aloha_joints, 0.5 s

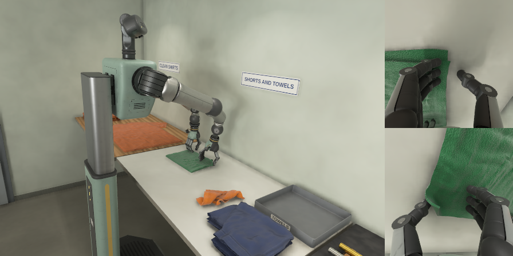R joints 70 7 -102 50 -63 4 15, 570 -33 27, -10 18 -98, -47 86 20, 69, tips 0 -44 145, 23 43 147, 0 43 147, -23 43 147. L joints 77 18 -119 59 -55 5 -44, 604 188 23, 1 0 -100, 100 0 1, 32, tips 0 26 145, 23 -23 146, 0 -24 146, -23 -23 146. Torso joints 863. Base. Camera -396 -1215 722, 55 78 -30, 83 -56 5
[1.352, 0.315, -2.075, 1.031, -0.962, 0.089, -0.773, 0.25, 0.000, 0.026, 0.145, 0.023, -0.023, 0.146, 0.000, -0.024, 0.146, -0.023, -0.023, 0.146, 1.214, 0.127, -1.774, 0.878, -1.100, 0.077, 0.259, 0.55, 0.000, -0.044, 0.145, 0.023, 0.043, 0.147, 0.000, 0.043, 0.147, -0.023, 0.043, 0.147, 0.863, 0.000, 0.000, 0.000]

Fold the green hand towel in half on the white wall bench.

[1.352, 0.328, -2.079, 1.034, -0.957, 0.086, -0.784, 0.26, 0.000, 0.026, 0.145, 0.023, -0.024, 0.147, 0.000, -0.025, 0.147, -0.023, -0.025, 0.146, 1.211, 0.125, -1.775, 0.869, -1.098, 0.084, 0.253, 0.58, 0.000, -0.048, 0.145, 0.023, 0.043, 0.147, 0.000, 0.043, 0.147, -0.023, 0.043, 0.147, 0.863, 0.000, 0.000, 0.000]
